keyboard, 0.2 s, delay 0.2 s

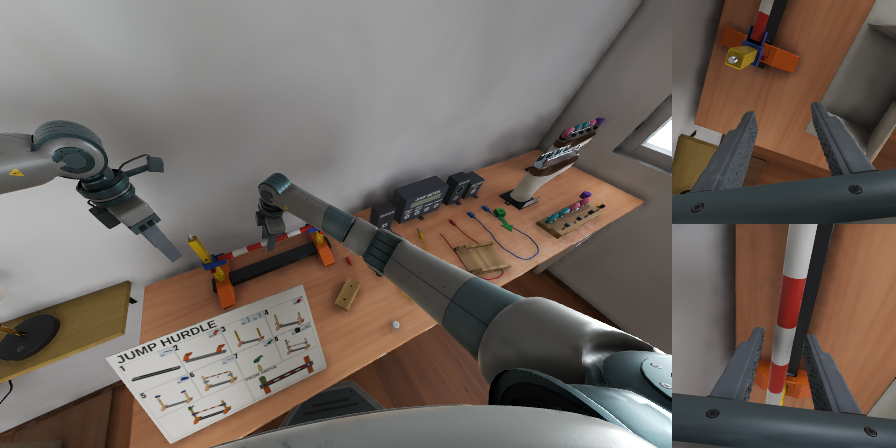R -241 636 482, -30 95 4, 43 17 -89, 44. L -407 441 314, -1 100 0, 83 1 -57, 60. Base. Head -9 48. Camera 789, 0 75 66, 100 0 0

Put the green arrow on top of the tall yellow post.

R> d5 r27 w1
